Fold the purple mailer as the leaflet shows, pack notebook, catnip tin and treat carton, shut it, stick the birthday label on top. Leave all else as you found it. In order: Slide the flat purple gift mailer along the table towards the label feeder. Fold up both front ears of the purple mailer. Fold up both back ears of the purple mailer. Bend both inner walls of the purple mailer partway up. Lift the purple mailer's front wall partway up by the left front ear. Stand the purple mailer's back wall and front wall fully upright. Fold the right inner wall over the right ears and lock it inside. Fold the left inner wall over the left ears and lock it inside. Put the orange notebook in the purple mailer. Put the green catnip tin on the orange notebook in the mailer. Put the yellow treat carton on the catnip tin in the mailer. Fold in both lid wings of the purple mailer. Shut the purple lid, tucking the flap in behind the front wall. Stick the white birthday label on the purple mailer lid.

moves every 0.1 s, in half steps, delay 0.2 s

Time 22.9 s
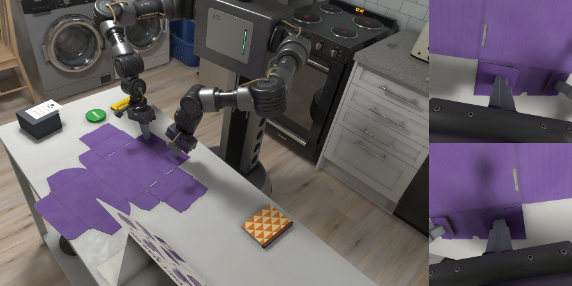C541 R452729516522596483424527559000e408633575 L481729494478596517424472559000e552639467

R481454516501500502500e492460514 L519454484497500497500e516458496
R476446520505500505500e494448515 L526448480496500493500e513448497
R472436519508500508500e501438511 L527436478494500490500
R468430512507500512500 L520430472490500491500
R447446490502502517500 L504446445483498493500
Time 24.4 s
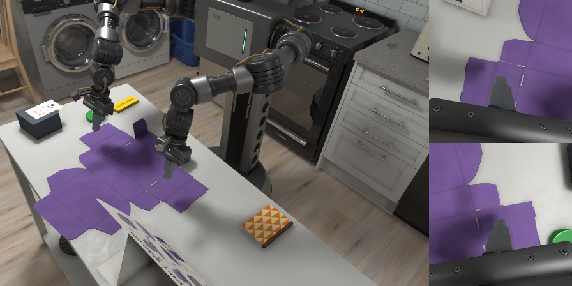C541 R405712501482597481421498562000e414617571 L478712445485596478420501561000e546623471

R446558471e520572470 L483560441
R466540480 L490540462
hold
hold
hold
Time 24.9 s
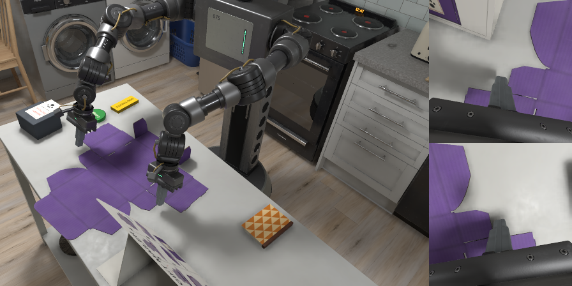C541 R392725494481596481422497562000e419633563 L474724430485596476420503560000e535636475

hold
hold
hold
R500502500 L500502500
L500502500
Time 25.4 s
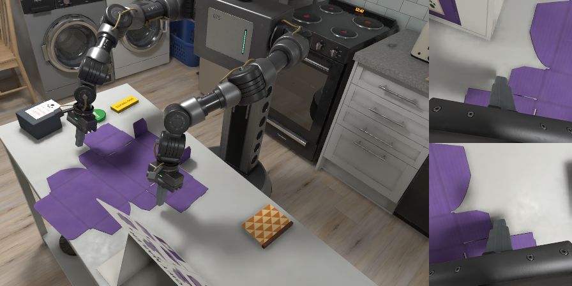C541 R392724494480596480422496562000e419633563 L474724430485596476420503560000e535636475

hold
hold
hold
R500500500
R501508498499500502500 L500508500499500498500
R503526497503502505500e514532487 L496526501497500495500
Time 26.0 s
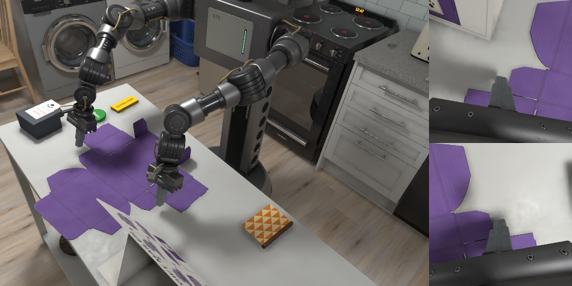C541 R392725494480596480422496562000e419633563 L474725430485596476420503560000e535636476

R505534495505502505500 L493536502497498495500
R505532495 L493532502
R506520493 L495520505498500499500
R513508491 L489506511
R518504488 L484504514
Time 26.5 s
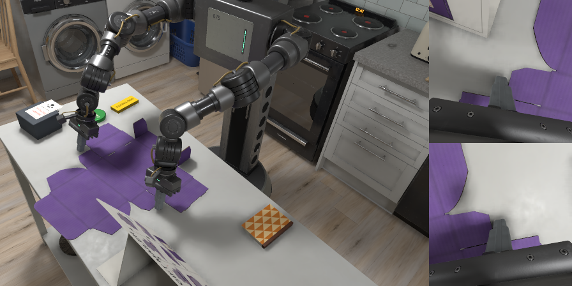C541 R392730493477596482422493563000e423639561 L473731431488596474420506559000e531641479

R513498491 L485498508
R505490495499500498500 L491488504
R506478493495498495500 L493478504505502505500
R510466492494498492500 L489466509506504508500
R515456490492496490500 L486456513508504510500
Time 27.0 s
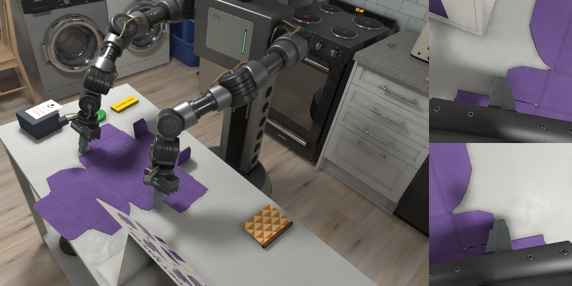C541 R394730492477596483423493563000e424639559 L472730432489596473420507559000e529641480

R510468494 L492468508506502508500
R494498507 L505496495
R484526512499500498500 L516528488
R485542508 L513544489
R498538501 L503538497
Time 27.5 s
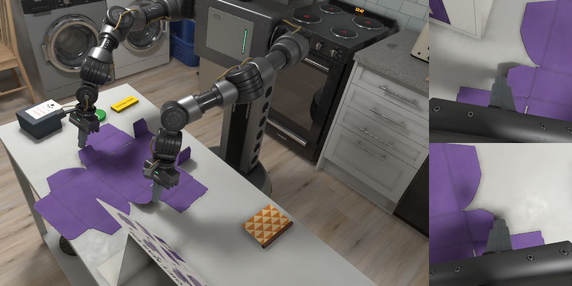C541 R395724491482596479421499561000e420635563 L471724433483596477421500561000e533636477

R510526494 L495524505
R510504492497498497500 L489502509503502505500
R510488492492496492500 L487488509508504510500
R511478489486494484500 L486476507512506516500
R516470486482490474500 L482468514518510524500
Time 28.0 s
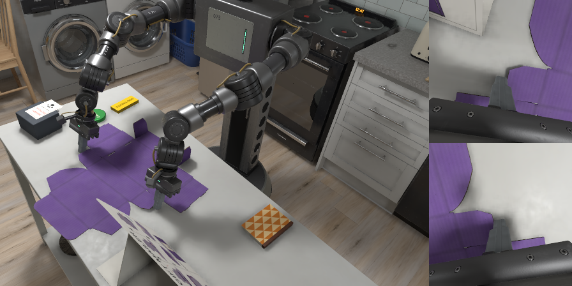C541 R394731492483596478421500562000e420640563 L472731432483596478421500561000e534641477

R524466482479488471500 L476466520521512529500
R532466475478488473500 L468468525521512529500
R544470466484492481500 L456472534515510521500
R563476453 L439476548508506508500
R562484448500500500500 L435484549501500498500
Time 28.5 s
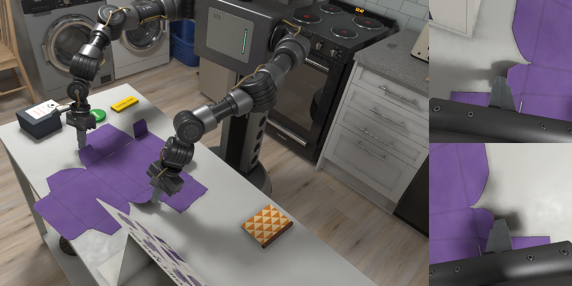C541 R397723489502593463420523555000e411637572 L469723434463593493427476564000e544639471

R561488452505502505500 L439488548497498495500
R556502461 L447502544
R546518467500500500500 L458518534
R532532473 L466530526
R524536480 L474534520
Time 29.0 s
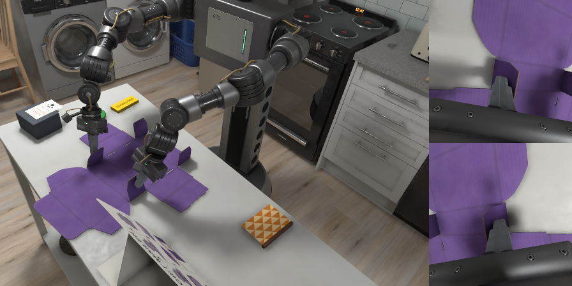C541 R412720478504593462419525553000e420636563 L454720446462592495428474565000e534638477

R516532488 L482532514
R510524492 L492526508
R505514495 L495514503
R502508499 L498508501
R499494502 L502496499
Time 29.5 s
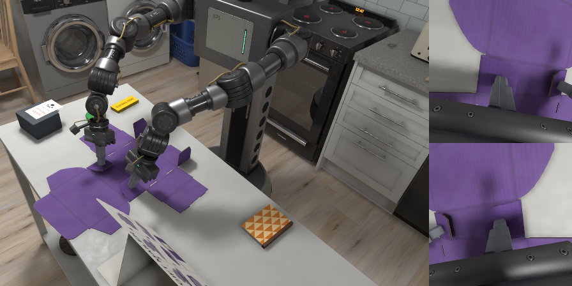C541 R418728473505592462420526553000e426643558 L448728450462592495428474565000e527644482

R495478505 L507478496
R485460510502500501500 L516460488
R476450518503500503500 L524450482497500497500
R473440522504502507500 L529440479495498495500e521444485
R475432522508504508500 L526430482494496490500e509436490
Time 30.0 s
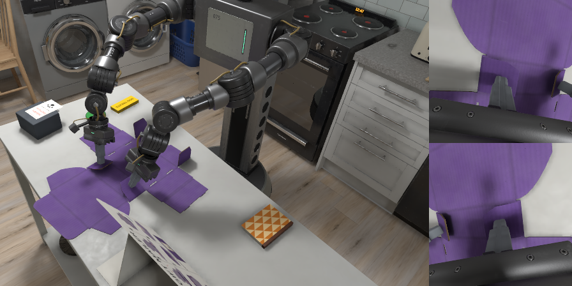C541 R417726473505592462419526553000e425640559 L448726450462592495428474565000e529641480

R468438533512504508500 L539436479495496486500
R455462558519502505500 L567462473499498479500
R442480577524502502500 L589482462505498474500
R442496584527502501500 L597498464507498473500
R439502589529504500500 L601502463507496473500
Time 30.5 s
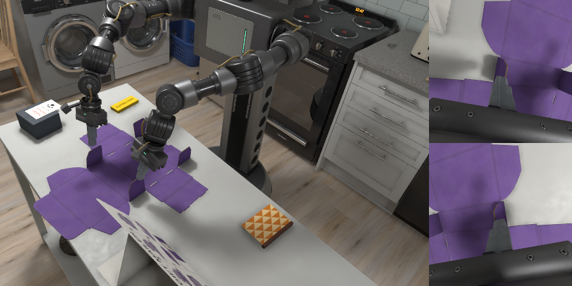C541 R408710483498596471419516557000e421628562 L459710443472595491425484564000e533628477

R439504589529502500500 L601504463505496472500
R444508591527502501500 L602508468505498474500
R457520590522502502500 L598518481506500479500
R474534588516502500500 L592534496505498483500
R493548579510500501500e453504550 L577548513
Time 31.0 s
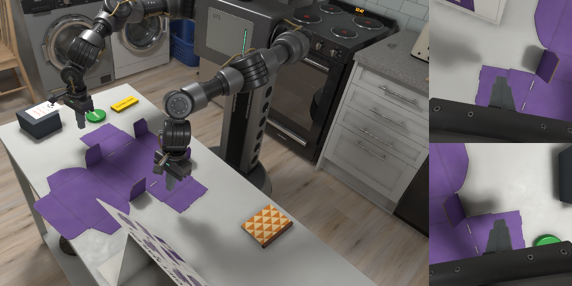C541 R393710505498600494421502561000e418625565 L485710434494600496421498561000e536626476

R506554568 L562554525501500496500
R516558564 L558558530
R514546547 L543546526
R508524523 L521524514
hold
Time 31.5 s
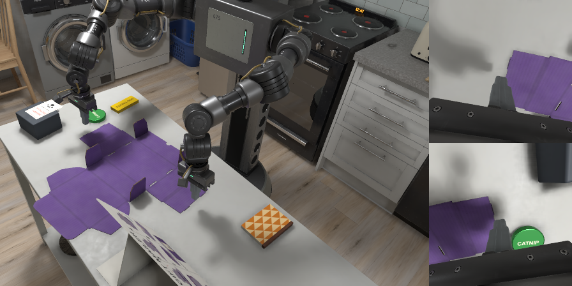C541 R391722525497600502421496561000e406627578 L504722437502600498421503561000e551629468

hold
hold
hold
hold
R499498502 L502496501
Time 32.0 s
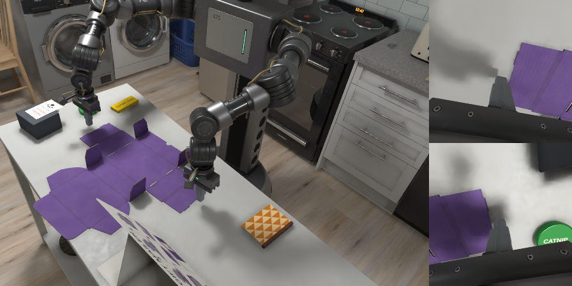C541 R392725527497600502421496561000e404629581 L507725439502600498421503561000e555630466

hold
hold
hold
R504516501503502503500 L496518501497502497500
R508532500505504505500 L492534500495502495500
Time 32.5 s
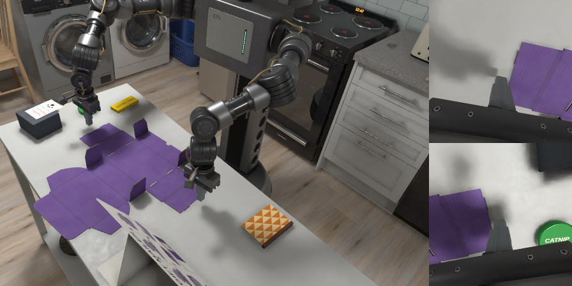C541 R392725528497600502421496561000e404628581 L507725439502600498421503561000e555630466

R509536498 L491536502
R505526495 L494526500499500498500
R510514494 L492514508
R515504490 L488504513
R515498490 L487496511
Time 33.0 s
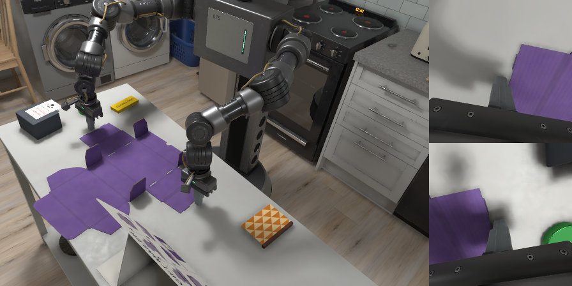C541 R393731527495600504422493562000e406632578 L505731439505600496422506562000e551634468

R510492492 L493490504
R506480493497498495500 L495480503503500505500
R508470494494498492500 L494470507506500508500
R510462492492500492500 L492462508506500510500
R515460490492500492500 L487460511506502510500
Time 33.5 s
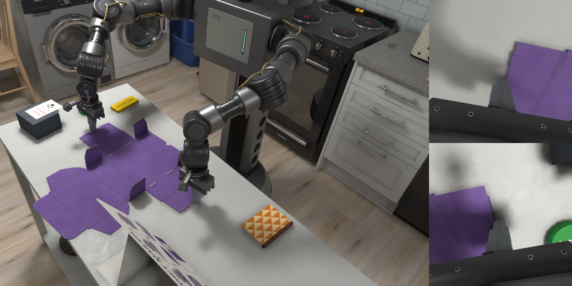C541 R395730526495600505422493562000e406632577 L504730440505600496421506561000e550633468

R519454484492500490500 L480454513509502511500
R519456482491498487500 L480456513509500511500
R503480497494498492500 L498480501
R482514514499500498500 L518514486502500501500
R477550517503500503500 L524550482499500496500
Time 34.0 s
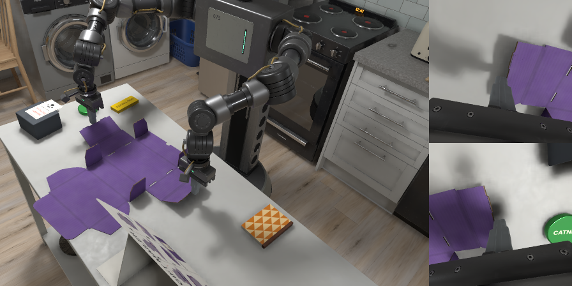C541 R398720524502600499422502562000e404626582 L502719442498600502421497562000e555627467

R482566512505500505500 L514568485495500495500e487536503
R495556505503500505500 L505556495e486526507
R502532499 L499532502e493516502
R507512496e506502491 L494512507
R510502494e506496491 L492502508
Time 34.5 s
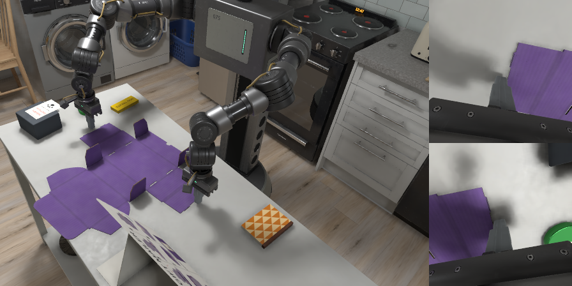C541 R394729527501600501422500562000e404632581 L505729439500600501421499562000e554633466

R510492494499500498500e500490500 L492490506502500501500
R505482495497500495500e496488507 L495482503503500503500
R508468492494500492500e490484516 L492468508506500508500
R515460490491500489500 L487460511507500512500
R518456486487498486500 L482456514510502515500
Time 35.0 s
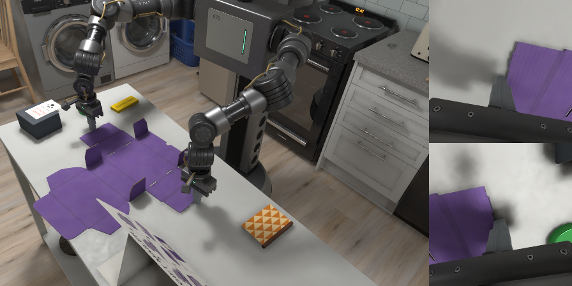C541 R395730526501600500422501563000e404632581 L504730440499600501421499562000e553633467

R522452481485498486500 L479454517512502518500
R527452478483498487500 L473452522509502521500
R530452475481500487500 L471452523508502523500
R534450474480500488500 L466452526507502521500
R537450471479498492500 L461450529503500519500
